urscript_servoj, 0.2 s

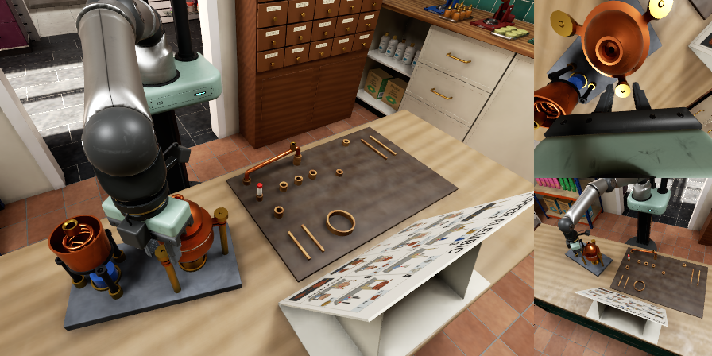R joints 19 67 18 34 -16 80 -140, 742 -177 158, 0 0 -100, 76 65 0, 34. Torso joints 583. Base. Camera 1053 -181 588, -61 39 -69, 51 86 4
servoj([0.3341, 1.1699, 0.3056, 0.5993, -0.2843, 1.3976, -2.4446])
rq_move(177)
set_torso([0.583])
set_base([0.000, 0.000, 0.0000])

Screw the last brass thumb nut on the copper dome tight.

rq_move(255)
